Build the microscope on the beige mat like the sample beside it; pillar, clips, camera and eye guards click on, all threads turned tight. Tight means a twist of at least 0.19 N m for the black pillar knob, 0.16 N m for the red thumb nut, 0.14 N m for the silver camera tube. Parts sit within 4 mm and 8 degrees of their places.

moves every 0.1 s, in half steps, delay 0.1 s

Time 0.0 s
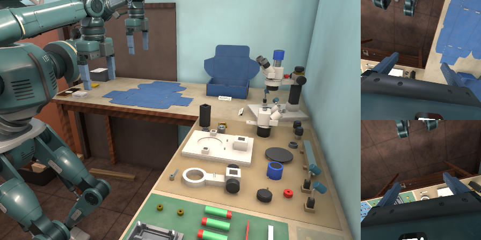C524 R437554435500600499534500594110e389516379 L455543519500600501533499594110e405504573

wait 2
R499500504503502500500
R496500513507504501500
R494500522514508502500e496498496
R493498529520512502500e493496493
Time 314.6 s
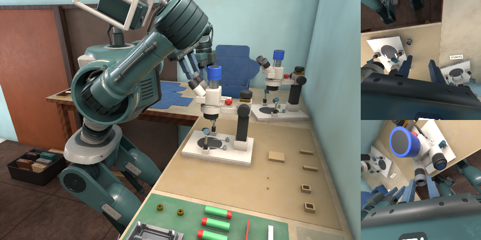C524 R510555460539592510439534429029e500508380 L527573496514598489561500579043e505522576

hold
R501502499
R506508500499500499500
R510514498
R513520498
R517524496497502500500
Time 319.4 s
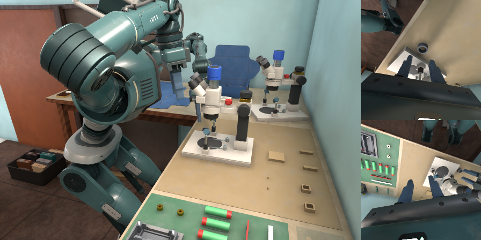C524 R498557410517599501486501599039e459522341 L525606478510591461597499522043e516542573

R499506483501514499500
R498504490500508500500
R500502494500504500500
hold
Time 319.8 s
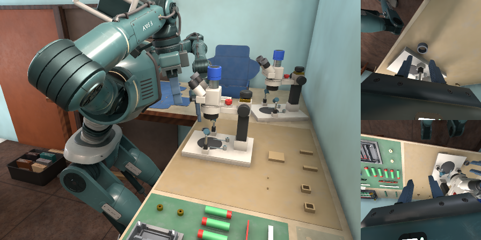C524 R497558407518598501496500600039e458524340 L525606478510591461597499522043e516542573

hold
R500500500
hold
L500504500
L499520501
L499536501
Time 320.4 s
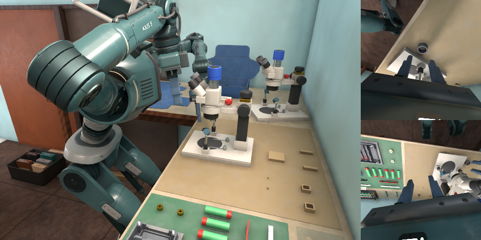C524 R498558406518598501496500600039e458524340 L525606478510591461597499522043e516543573

L500538500e507512493
L501534501501500499500
L501528501
L499526501
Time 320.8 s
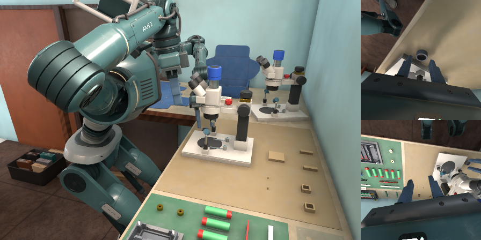C524 R498558406518598501496500600039e458524340 L525615478510592461597499522043e517546572

hold
L500504500
hold
L500500500500500500460
L500500500500500500460
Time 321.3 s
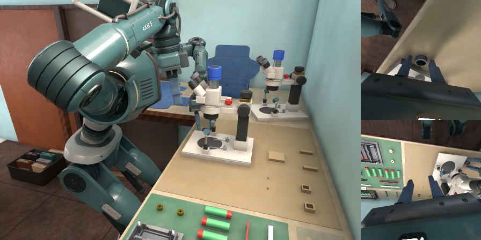C524 R498558407518598501496500600039e458524340 L525617478510592461597499522043e518547572

L500500500500500500460
L500500500500500500467
hold
hold
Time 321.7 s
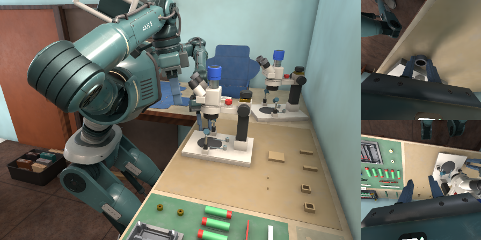C524 R498558407518598501496500600039e458524340 L525617478510592461597499522029e518547572

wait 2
L500478500500502500500
L499452499501504499500
L496426496505512494500
L493410493511518491500
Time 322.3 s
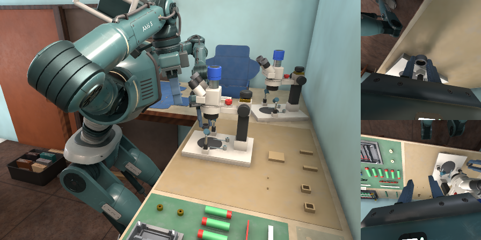C524 R498558407518598501496500600039e458524340 L524608478510592462598496518029e517542572

L491402489512524487500e497432479
L489400488512528484500e494432476
L489398488513530482500e493436475
L491400486512532481500e490442478
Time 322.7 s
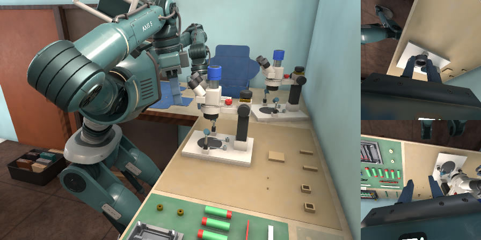C524 R498558407518598501496500600039e458524340 L522586475514594469599484497029e516528567

L491400486509534478500e486448480
L491400486507536477500e483452483
L491398486507536477500
L491400484506536476500
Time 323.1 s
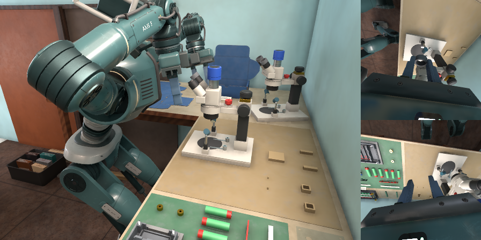C524 R498558407518598501496500600039e458524340 L520566473521593470592471474029e513520564

L489404479503536476500
L483414474500534476500e485464481
L469440459499532477500e488462471
L454466443499530480500
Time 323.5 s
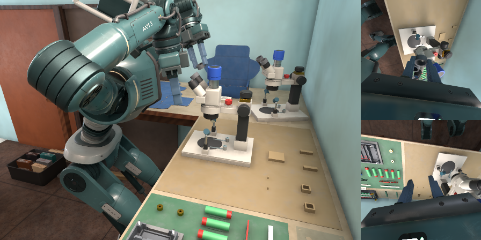C524 R498558407518598501496500600039e458524340 L516546468529589466575457451029e510512561

L442488430498530482500
L439502424495530482500
L451518432495524485500
L470528444494520489500e504486453
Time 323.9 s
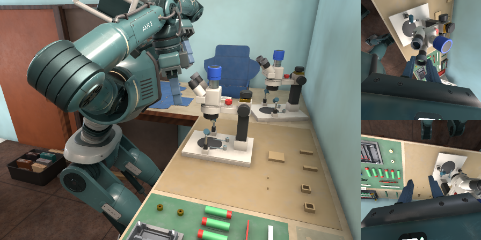C524 R498558406518598501496500600039e458524340 L503545451533584457554445436029e511503545

L492530464495514493500
L508524483
L511518494500502500500
L508512497
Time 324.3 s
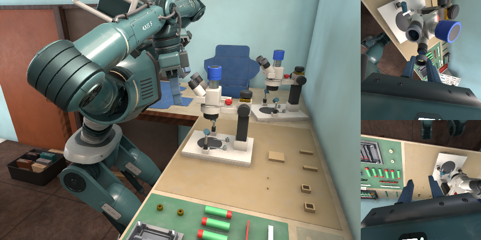C524 R498558407518598501496500600039e458524340 L504550445533582453548442434029e513503541

L507506498
L504504498
L503502500
hold
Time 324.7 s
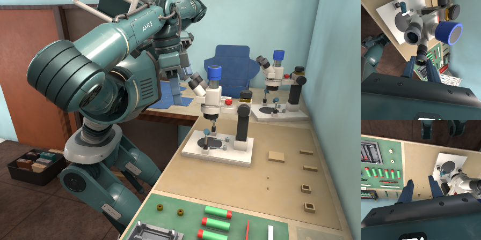C524 R498558406518598501496500600039e458524340 L505551445533582453548442434029e513504541

hold
L506504500
L510510498500498497500
L511512497
L508508497
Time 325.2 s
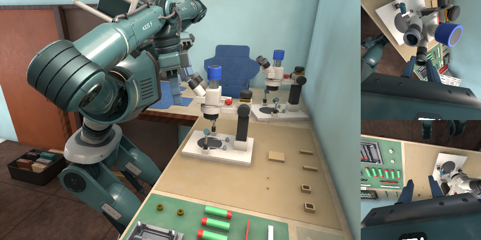C524 R498558407518598501496500600039e458524340 L506553445534581453548442434029e514504541

L506504500
hold
hold
L500500500
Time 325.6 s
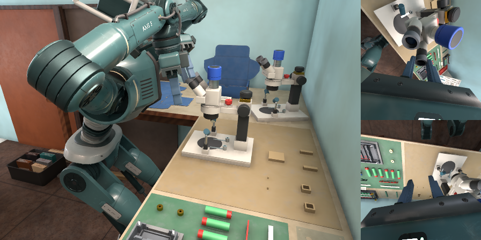C524 R498558406518598501496500600039e458524340 L507554445534581453548442434029e514505541

hold
L500502500
L501504499
L505508497
L510512495
L514518494501498499500
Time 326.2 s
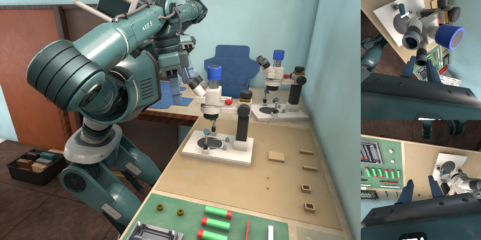C524 R497558407518598501496500600039e458524340 L507554445534581453548442434029e514505540

L515522492
L518526492
L521528489
hold
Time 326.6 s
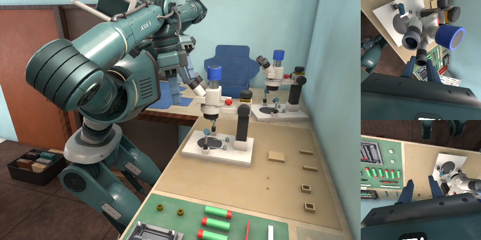C524 R497558407518598501496500600039e458524340 L507554444535581453548441435029e515505540

L519530490504498498500
hold
hold
L512516495501500501500
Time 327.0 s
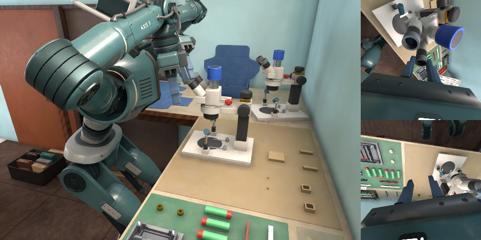C524 R497558407519598501496500600039e458524340 L507554444536581453547441435029e515505540

L506506500
L500498503500500503500
L497494503
L497494503
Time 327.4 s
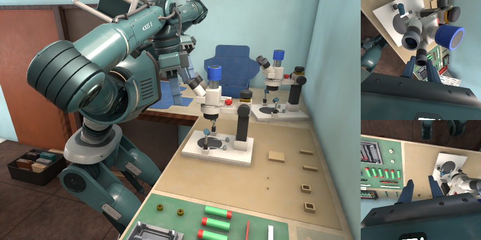C524 R498558406518598501496500600039e458524340 L507554444534581453548442434029e515506541

hold
hold
hold
L503504500
L504506498
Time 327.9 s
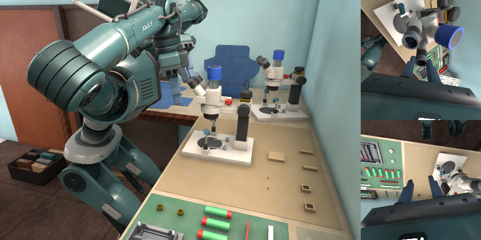C524 R498558406518598501496500600039e458524340 L507553445534581452548442435029e515506541

L504506498
L503504500501500499510
L503504500
hold
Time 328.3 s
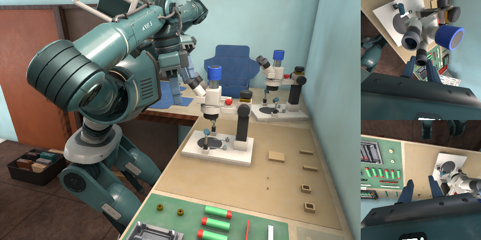C524 R498558407518598501496500600039e458524340 L508554445535581453547441434035e515506540

hold
L497496500500500500521
L485478505e486486506
L474456514e475480516
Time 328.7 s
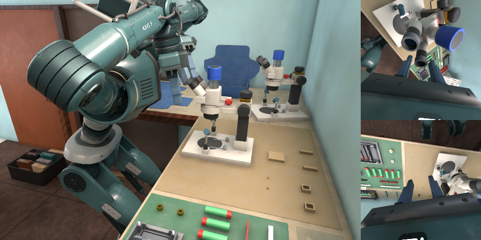C524 R498558407518598501496500600039e458524340 L508554444535581453547442434048e515506540

L486434531e477488535
L510422543e482502551
L528426547e489510552
L533440541e494512543
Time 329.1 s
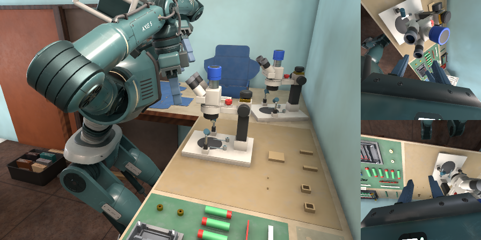C524 R498558407518598501496500600039e458524340 L506539452534581453547442434060e509504550

L527460530e496510529
L518474519e495506517
L512484511
L507490507
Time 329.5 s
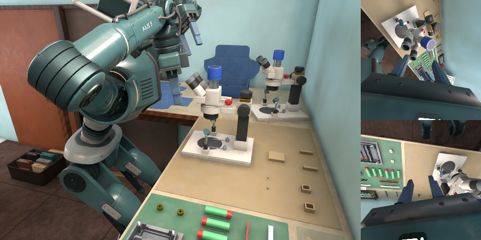C524 R498558407518598501496500600039e458524340 L511531458534581453548442434060e509506555

L504494504
L503496503
hold
hold
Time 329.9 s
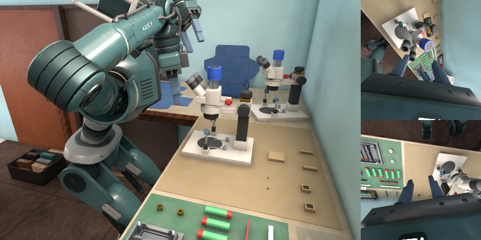C524 R498558407518598501496500600039e458524340 L512530459534581453548442434060e509506555

hold
hold
hold
hold
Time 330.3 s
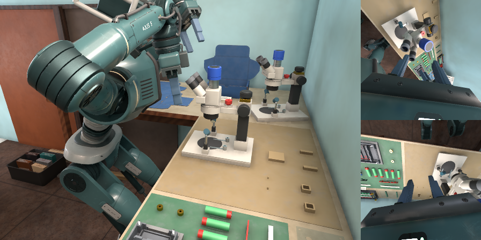C524 R498558407518598501496500600039e458524340 L512530459534581453548442434060e509506555

hold
hold
hold
hold
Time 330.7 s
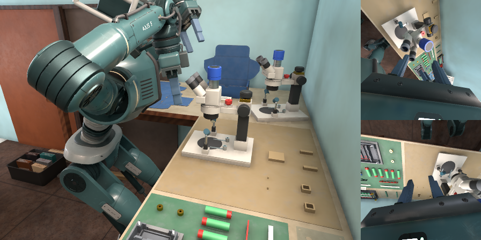C524 R498558407518598501496500600039e458524340 L512530459534581453548442434060e509506555

done
